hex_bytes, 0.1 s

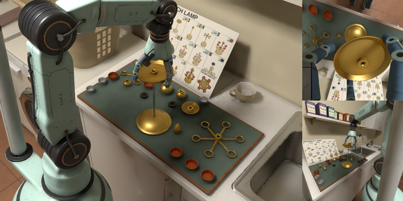R 24 736 897, -1 100 2, -55 -2 84, 124, tips 0 -51 149, 72 32 147, -72 32 146. Base. Camera 1014, 0 69 72, 100 0 0

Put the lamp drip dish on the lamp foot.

7F98048198008008003C7800800800800800800800800800800800800
